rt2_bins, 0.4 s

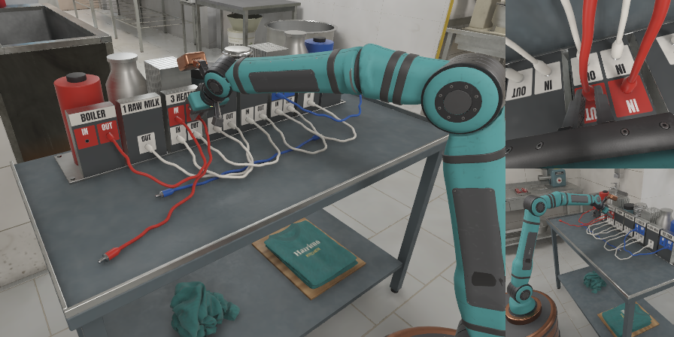R 775 555 123, 65 29 -71, -40 92 1, 16. Camera -304 639 568, 84 -20 -51, -23 -97 2

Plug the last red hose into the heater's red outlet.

0 128 128 128 128 128 128 190
